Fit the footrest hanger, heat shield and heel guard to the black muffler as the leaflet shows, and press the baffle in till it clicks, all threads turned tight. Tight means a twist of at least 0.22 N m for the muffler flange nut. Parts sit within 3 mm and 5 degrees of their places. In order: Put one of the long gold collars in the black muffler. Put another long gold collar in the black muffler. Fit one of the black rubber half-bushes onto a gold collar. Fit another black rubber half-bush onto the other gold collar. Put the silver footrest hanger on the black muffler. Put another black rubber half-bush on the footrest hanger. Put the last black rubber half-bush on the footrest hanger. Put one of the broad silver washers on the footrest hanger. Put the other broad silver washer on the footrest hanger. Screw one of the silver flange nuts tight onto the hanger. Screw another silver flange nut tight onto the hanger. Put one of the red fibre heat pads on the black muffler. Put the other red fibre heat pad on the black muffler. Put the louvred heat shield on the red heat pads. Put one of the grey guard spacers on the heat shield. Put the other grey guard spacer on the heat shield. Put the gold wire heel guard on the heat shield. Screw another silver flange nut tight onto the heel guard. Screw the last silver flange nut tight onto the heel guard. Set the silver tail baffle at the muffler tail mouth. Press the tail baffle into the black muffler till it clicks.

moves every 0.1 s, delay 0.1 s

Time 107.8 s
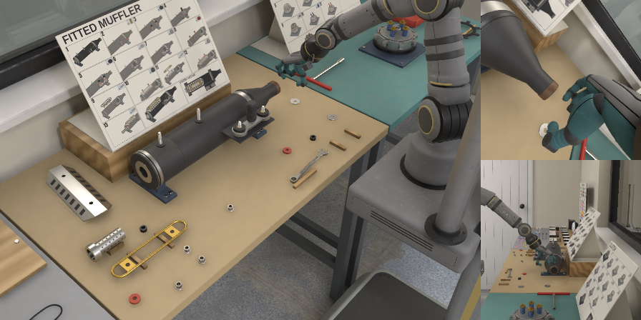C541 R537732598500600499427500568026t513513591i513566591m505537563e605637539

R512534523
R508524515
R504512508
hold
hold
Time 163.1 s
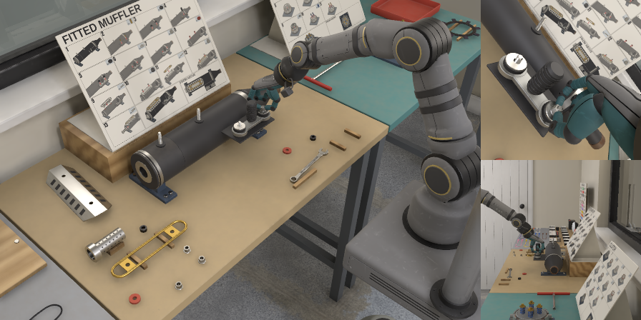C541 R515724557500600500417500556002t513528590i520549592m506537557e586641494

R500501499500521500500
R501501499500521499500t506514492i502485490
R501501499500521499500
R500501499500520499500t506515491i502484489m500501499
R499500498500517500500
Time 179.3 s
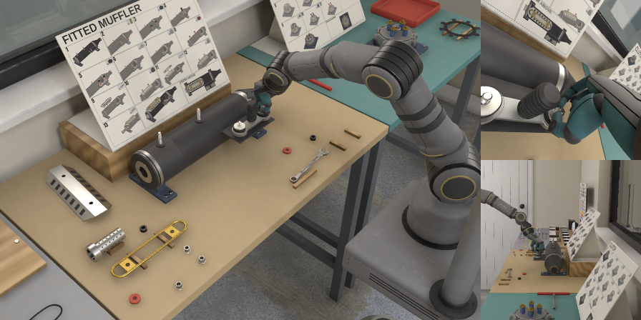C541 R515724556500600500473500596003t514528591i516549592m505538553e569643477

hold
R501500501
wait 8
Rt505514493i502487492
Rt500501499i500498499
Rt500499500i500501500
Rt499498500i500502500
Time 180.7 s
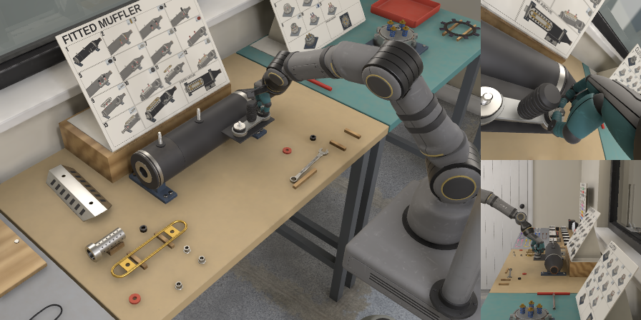C541 R514724556500600500472500596003t515528591i516549592m505538553e569644477

Rt499497500i500503500
Rt499497500i500503500
Rt500495500i500505500m500499503
Rt500498500i499504500m500500505
Ri499502499m500500506
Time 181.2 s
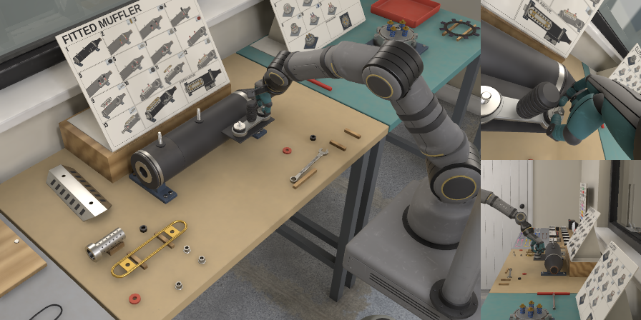C541 R515724556500600500473500596010t514523591i516554592m505537554e569644477

Rt501501499m500500505
R501500500499493500500m500500504
R502501501499479500500m500500503
R504501502499466500500m500500502
R503500502500458500500
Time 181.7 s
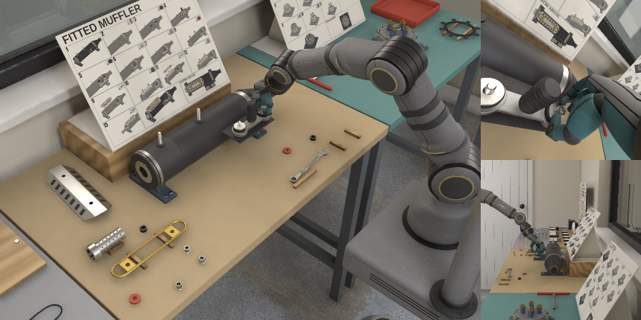C541 R515724556500600499459501591010t514524590i515555591m505537561e572642479

R501499501500455501500m500500501
R500498501500454501500
R499497501500454501500
R499497502500455502500
R499497502499462502500
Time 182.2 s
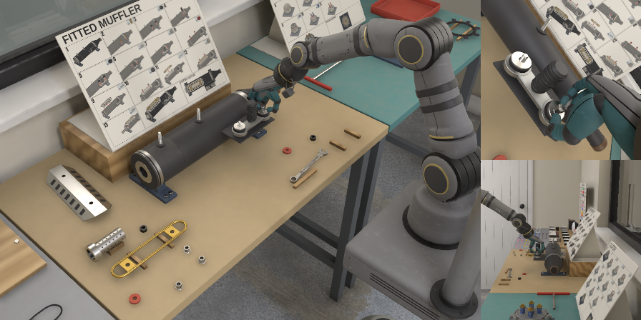C541 R515724556502600500410502543009t515524590i515555591m505537562e588641497

R499498502499476502500
hold
R500500500
hold
hold
R501501500500516500500
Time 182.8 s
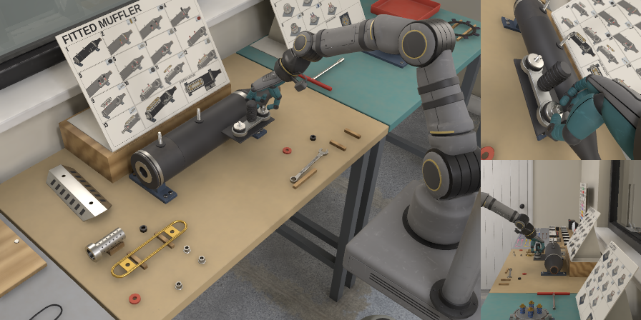C541 R515724557500600500401500517009t515524590i515555591m505537562e592645505

R501501500500530500500
R501500499500532500500
R500499500500524500500t500502500i500498500
R500499501501513500500t500505500i500495500
hold
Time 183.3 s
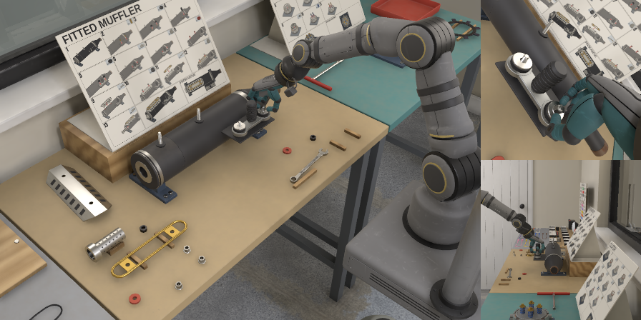C541 R515724556500600499412500548009t515524590i515554591m505537562e589641498

Ri501495500
Rt500498500i501495500
Rt500501499i501496498
Rt501510494i502489493m500500498
Rt503519489i504483487m500500497
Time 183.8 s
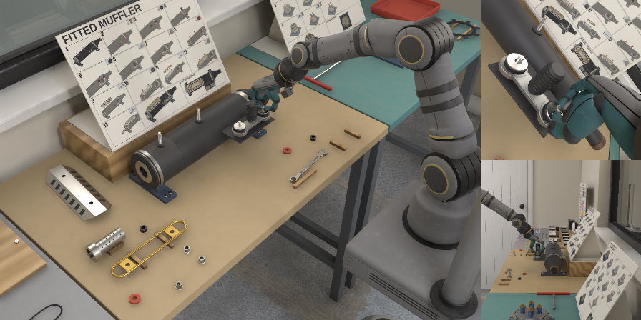C541 R515724557500600500415500552003t515527590i516549592m505537562e588641496

R501499499500501500500t503520488i504482486
R501499499500505500500t503522487i505480485m500500497
R501500499500510500500
R501500499499513500500m500500497
R501501500499514500500i505479484
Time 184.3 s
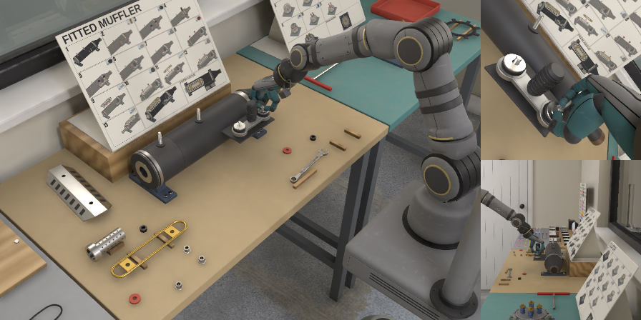C541 R515724557500600500419500559002t514529590i515549592m506537558e587640495

R501501500500514500500
R501501500500514499500t505521486m500500498
R501501500500515499500
R502501500500515500500
R502501500500515500500m500500498
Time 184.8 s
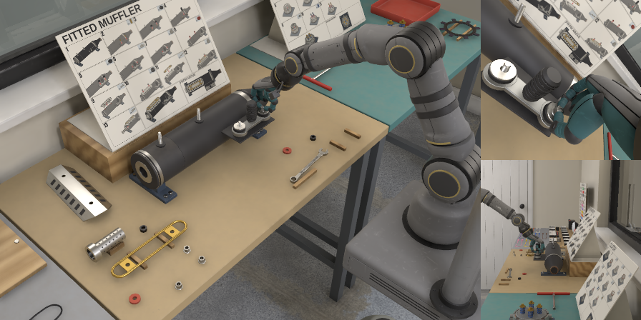C541 R515724556500600500434500575002t512529590i516549592m506537555e582640489

R502501500500514500500
R502501500500510499500
hold
hold
hold
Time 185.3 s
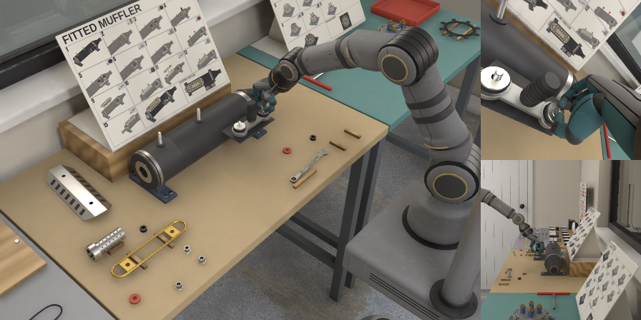C541 R515724556500600500446500584002t510529590i516549592m506537553e577640484

R502501500500506500500
R502501500500510500500
R502501500500509500500t509521485m500501499
hold
hold
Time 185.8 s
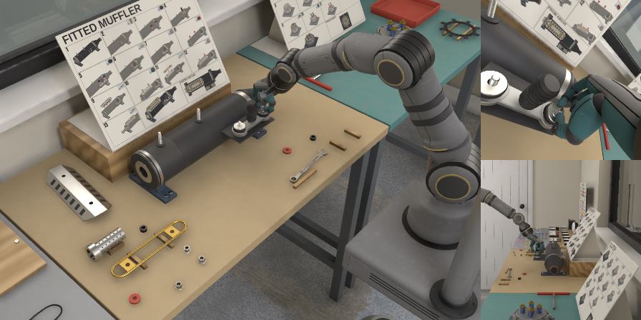C541 R515724556500600500453500588002t510529590i516549592m506538553e575641482

hold
R501499500500500500500
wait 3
Rt510519488i504481486
Rt504509496i501491495
Rt500499500i500501500
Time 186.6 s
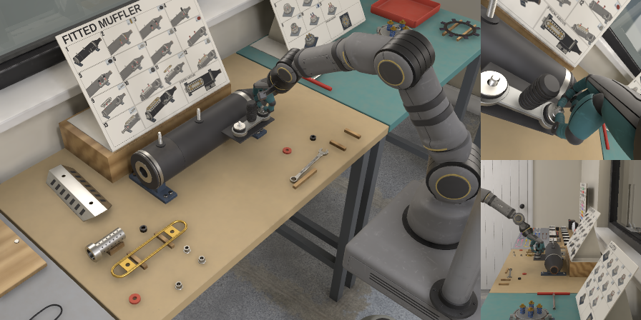C541 R515724556500600500453500588002t510529591i516549592m506538552e575641481

hold
R501500501t500498500i500502500
Rt500497500i500502500
Rt501495500i500505500m500500501
Rt502496500i499504499m500499504
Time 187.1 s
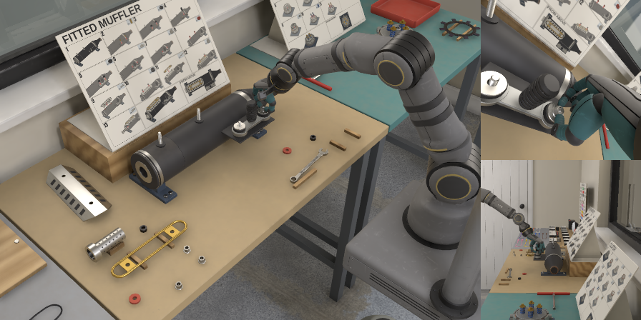C541 R515724556500600500453500588006t509527591i516552593m506538552e575641481

Rt504498500m500499505
Rm500500505
Rt503500500m500500505
Rm500500505
hold
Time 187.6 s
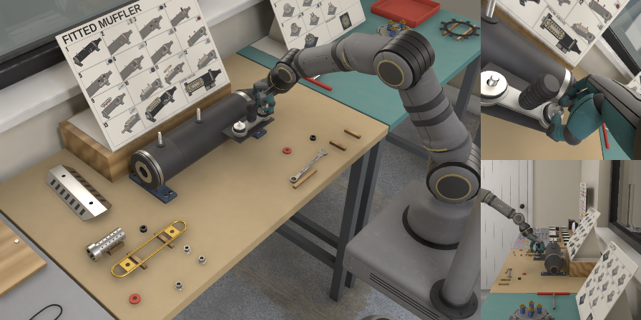C541 R515724556500600500453500588010t514524591i515555592m506537559e575641481

hold
R500484498
R498468493499498500500t500497500i500503500
R493456481499493500500t500496500i499504500
R486455469500488499500
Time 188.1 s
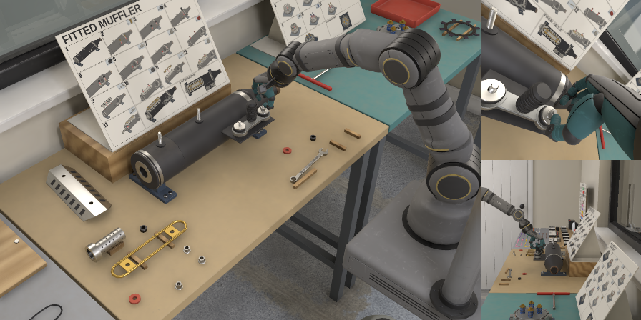C541 R514717555500600500452500588012t514522591i515557592m506537562e577639480

R479464457500484499500
R475477449500481500500
R474495445499480500500
R473510444499479500500
R473522445499480500500
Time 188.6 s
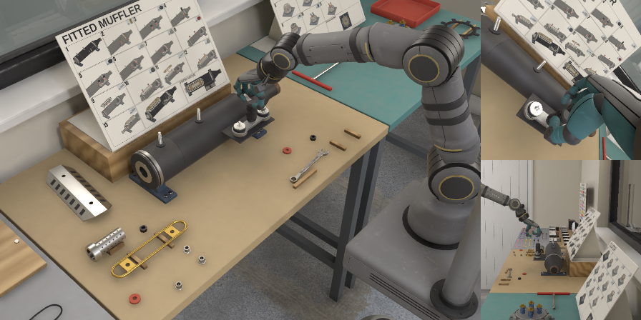C541 R504706534500600500430500572016t514520591i514559592m506537562e585635475

R474527447500480500500
R475529447500480500500
R475529447499480501500
R474529447499480501500
R474529447499480501500
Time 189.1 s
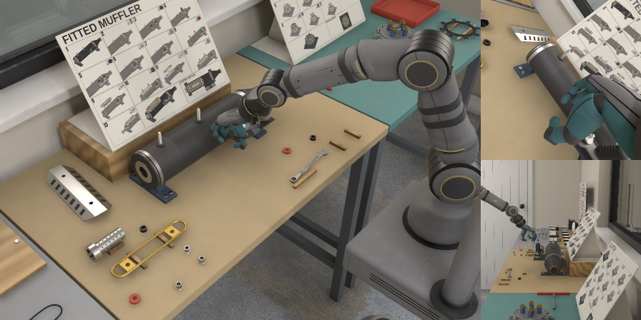C541 R492718509500600500411500546016t514520591i514559592m506537562e582636473

R475529447500480500500
R475529447500480500500
R475528447499480500500
R475529447499480500500
R474528447499481501500
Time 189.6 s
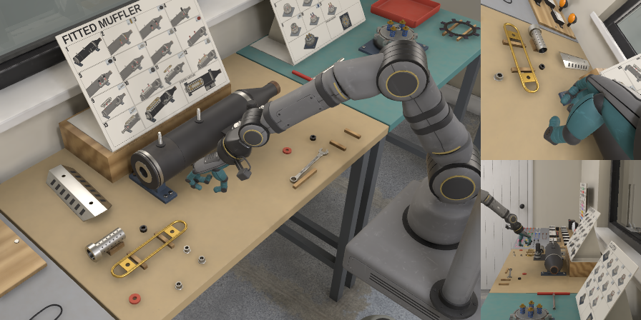C541 R480731485501600500401501517016t514520591i514559592m506537562e572641473

R475528448499481501500
R478525454499483501500
R482521462500486501500
R489512477500491501500
R495505490
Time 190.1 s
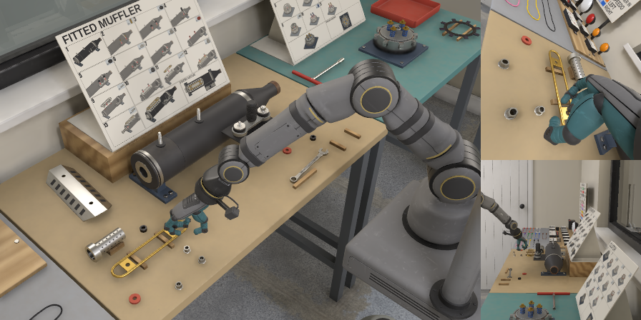C541 R470743464500600500400500490016t514520591i514559592m506537562e561651473

hold
hold
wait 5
R501509501
R502519501
R501524501
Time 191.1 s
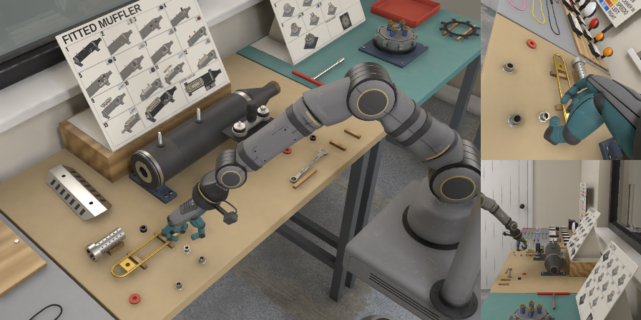C541 R469744462500600500401500488016t514520591i514559592m506537562e559652473

R501521501
R500513501
R501506501
hold
Rt500503500i500497500
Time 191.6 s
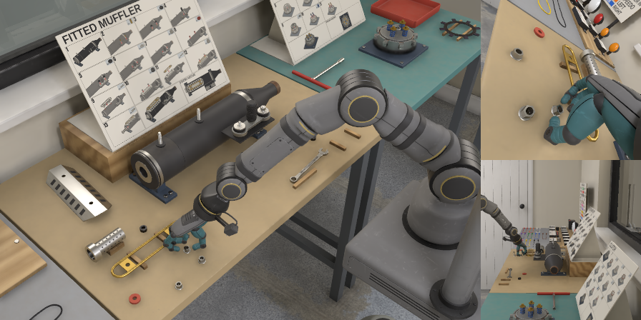C541 R469752462500600500401500488016t514520591i514559592m506537562e556656473

Rt501505500i501495500
Ri501495500
Rt500503500i500495500
Ri501495500
Rt500501500i501495500
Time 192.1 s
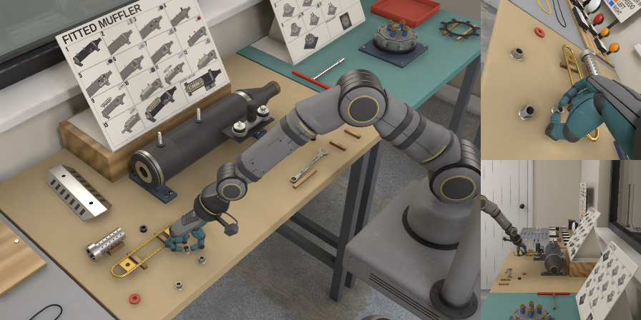C541 R469753463500600500401500488008t515525591i515553592m506537562e556656473

Rt500502500i501495500
Rt500503500i500495500
Rt500499499i500499499
Rt500502498i500497497m500500499
Rt500504497i501495496m500500497
